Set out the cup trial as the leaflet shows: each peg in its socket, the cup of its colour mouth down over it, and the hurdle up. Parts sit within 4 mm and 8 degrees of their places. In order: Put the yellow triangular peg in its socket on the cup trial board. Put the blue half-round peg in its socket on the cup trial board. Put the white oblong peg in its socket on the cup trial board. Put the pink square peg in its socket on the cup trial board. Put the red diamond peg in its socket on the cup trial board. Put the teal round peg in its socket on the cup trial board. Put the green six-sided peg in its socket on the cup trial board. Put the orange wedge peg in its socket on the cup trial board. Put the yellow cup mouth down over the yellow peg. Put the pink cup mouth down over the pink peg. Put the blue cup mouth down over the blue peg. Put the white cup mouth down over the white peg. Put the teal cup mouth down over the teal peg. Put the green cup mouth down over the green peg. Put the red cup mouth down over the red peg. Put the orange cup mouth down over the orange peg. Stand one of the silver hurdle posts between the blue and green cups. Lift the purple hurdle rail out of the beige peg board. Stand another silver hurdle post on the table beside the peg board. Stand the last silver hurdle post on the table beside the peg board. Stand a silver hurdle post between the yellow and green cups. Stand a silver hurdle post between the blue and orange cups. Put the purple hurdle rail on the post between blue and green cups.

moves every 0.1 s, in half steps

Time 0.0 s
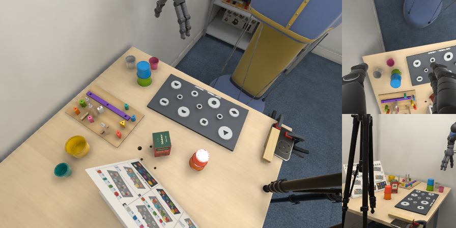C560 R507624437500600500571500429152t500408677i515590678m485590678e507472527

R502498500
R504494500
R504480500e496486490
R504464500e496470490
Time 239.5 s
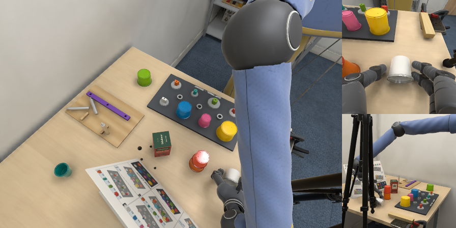C560 R574686284531575559588500453064t500456677i515543678m485543678e538545318

R504490510460500519500
R508488508456502521500e401484576
R508490508456502523500e415496576
R506492508456500523500e433492565
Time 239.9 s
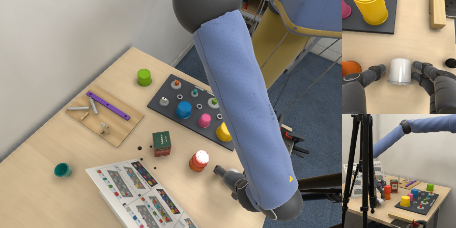C560 R574685285517593532588500453066t500455677i515544678m485544678e517539334

R508494508454500523500e451484549
R508496510454500523500
R506496512456500523500
R504498514456500523500
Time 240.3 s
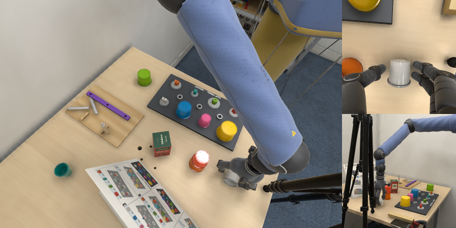C560 R575684286499600499588500453066t500455677i515544678m485544678e508536344

R506500512456500523500
R506502512456500523500e486536520
R506504512456498525500e490550516
R504504512454498525500e502550508
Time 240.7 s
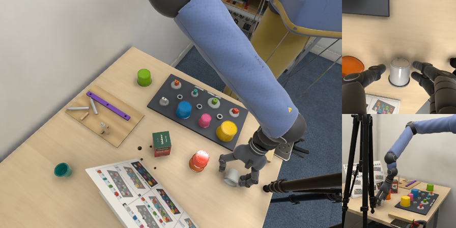C560 R575684287482593467588500453066t500455677i515544678m485544678e505543348

R506504510456500523500e512546496
R506506510462500521500e516542488
R504504510470500517500e518532488
R502502508484500510500e508520494
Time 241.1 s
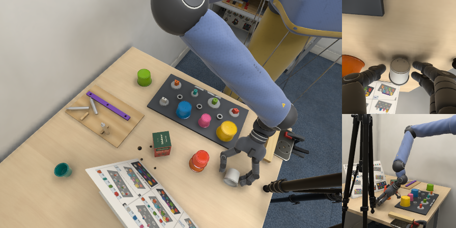C560 R576685288470577443588500453066t500455677i515544678m485544678e508551345

hold
hold
hold
hold
hold
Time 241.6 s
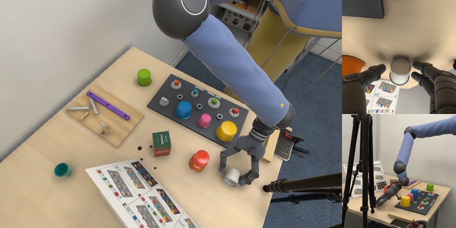C560 R576685288469575441588500453066t500455677i515544678m485544678e509552345

hold
R504498500
hold
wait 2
R502496498t500501500i500499500m500499500
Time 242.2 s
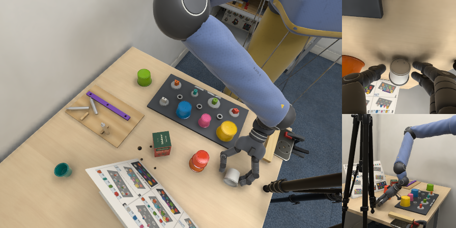C560 R576685288469575441588500453066t500455677i515544678m485544678e509552345

R502496494t500504500i500496500m500496500
R504494496500502502500t500505500i500495500m500495500
Rt500505500i500495500m500495500
Rt500505500i500495500m500495500
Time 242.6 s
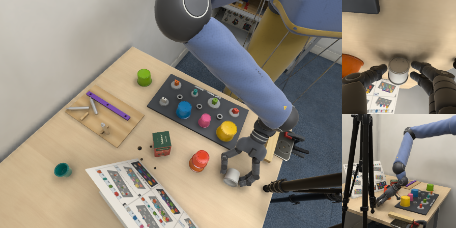C560 R576685287468575442588500452058t500459677i515540678m485540678e510553344

Rt500505500i500495500m500495500
Rt500505500i500495500m500495500
Rt500505500i500495500m500495500
Rt500505500i500495500m500495500
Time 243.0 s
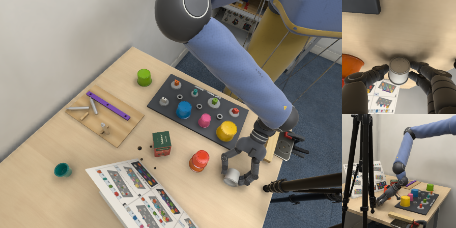C560 R576685287468575442588501452048t500464677i515534678m485535678e510553344

Rt500500499i500495500m500499500
Rt500503499i500498499m500497499
R502498502t500507498i500497499m500495498
Rt500511497i500495498m500493498
hold
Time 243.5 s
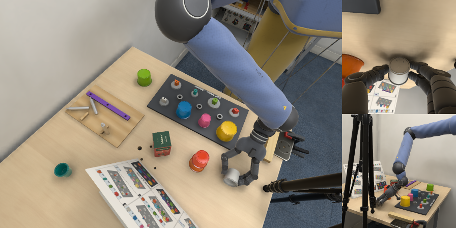C560 R576685287468575442588501452045t500465676i515532678m485534678e510553344

Rt500509498i500494499
Rm500493499
hold
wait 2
R502484502
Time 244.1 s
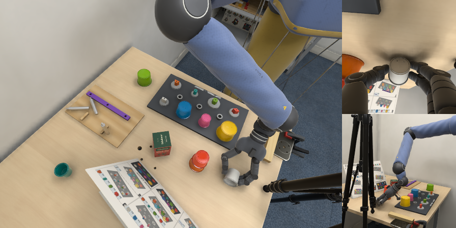C560 R576685287468575442588501452045t500466676i515532678m485534678e510553344

R498470506502500498500
R482448524510504492500
R463432547522508488500e445442559
R451432571532512481500e434432581
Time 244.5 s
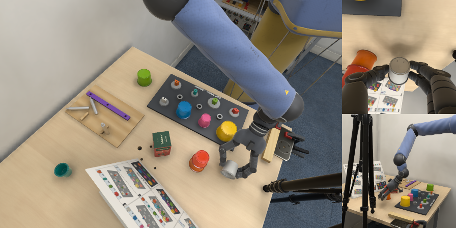C560 R570674294472583452586500449045t500466676i515532678m485534678e502546352

R450436587538514477500e424438604
R446442593540516475500e428450617
R442448589539516473500e431460629
R434454583539516471500e435468637
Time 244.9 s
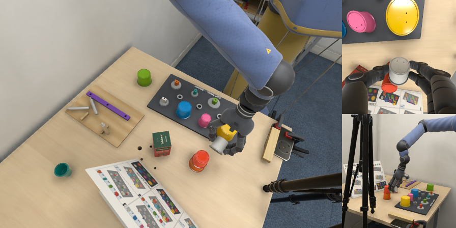C560 R557662315486597480580499440045t500466676i515532678m485534678e487534377

R426462579537516469500e449478639
R421470576537516467500
R416476578539516465500
R418486582537516465500
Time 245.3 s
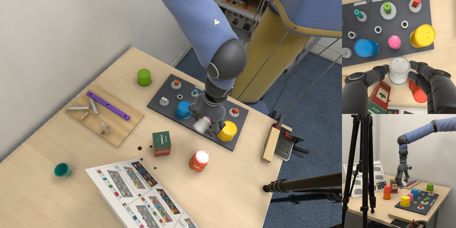C560 R540657333510599507572498430045t500466676i515532678m485534678e477531406

R422494586535516465500
R428500591535516463500
R430504595535516461500
R430506593531516461500
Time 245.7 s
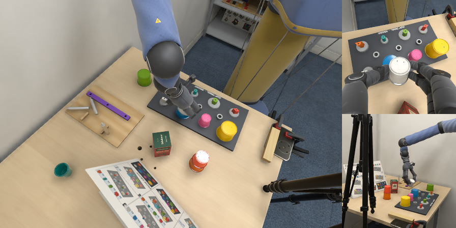C560 R524658354539587528562497422045t500466676i515532678m485534678e475533424

R428510591531516461500
R426518579527514465500
R427524561523512468500
R433536545521510474500e508514412
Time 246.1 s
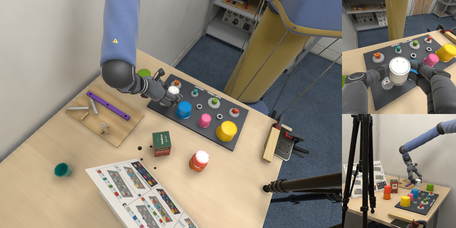C560 R509662370564567537552497415045t500466676i515532678m485534678e475535424

R441546531516508480500e514514394
R460552515508504488500e516522400
R482556510504500496500e518524422
R498544506e513524446
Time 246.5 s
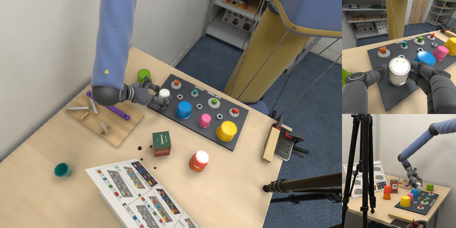C560 R501674373571558539550498413045t500466676i515532678m485534678e477539406

R502526504e507518466
R502510504
hold
hold
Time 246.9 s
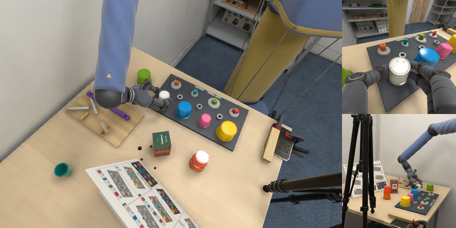C560 R501677373571559539550498413045t500466676i515532678m485534678e478540404

hold
hold
R504498502
R504504504
R504506504498500500500
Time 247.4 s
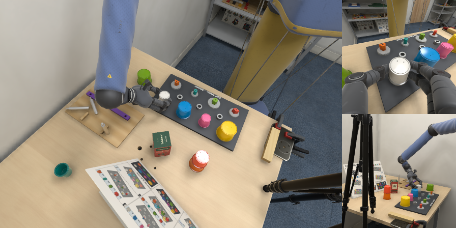C560 R502678373570559539550498413045t500466676i515532678m485534678e478541403

R504508502
R502508502
R502508502
R502508502
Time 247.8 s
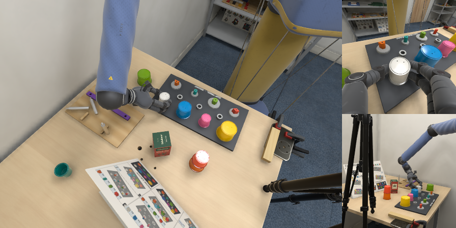C560 R502680373571559539550497413045t500466676i515532678m485534678e478542403

R502508502
R502506502
R502506502
R502504502
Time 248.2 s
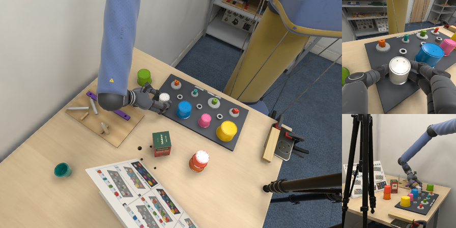C560 R502682373571559539550497413045t500466676i515532678m485534678e479543401

R502494502
hold
hold
hold
hold
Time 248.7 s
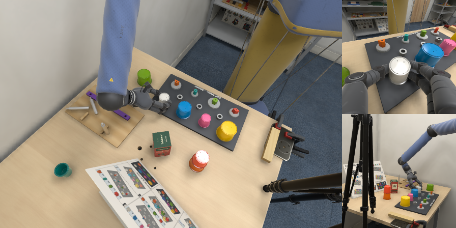C560 R501682373571559539550497413045t500466676i515532678m485534678e479542402

hold
Rt500504499i500497499m500496499
R502494502t500501500i500499500m500499500
Rt500498500i500502500m500502500
Rt500497500i500503500m500503500
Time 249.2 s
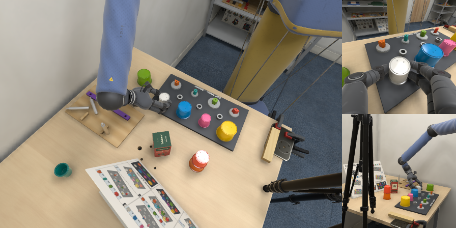C560 R501682373571559539550497413047t500464676i515533678m485535678e479542402

Rt500496500i500504500m500504500
Rt500496500i500505500m500504500
hold
hold
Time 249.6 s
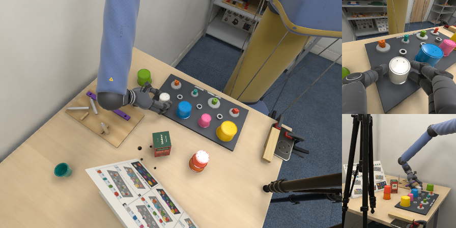C560 R501682373571559539550497413056t500460676i515539678m485539678e479542402

hold
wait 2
R504482502
R502466502t500496500i500503500m500503500
R500450500
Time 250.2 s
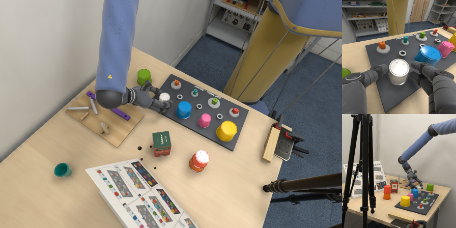C560 R501678373570560539550497413058t500459676i515539678m485540678e478541405

R500440496500500502500
R498436494498500502500
R483444466492498510500e498474510
R461458427486494524500
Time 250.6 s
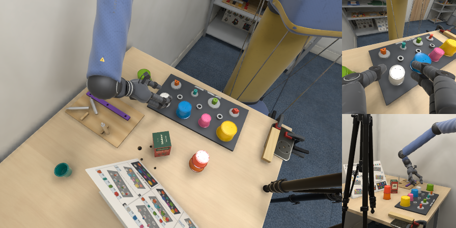C560 R499666370568564537550497414063t500456676i515542678m485542678e476535413

R446470399481492534500
R444482395477492536500
R440490397475492539500
R436494397475492539500
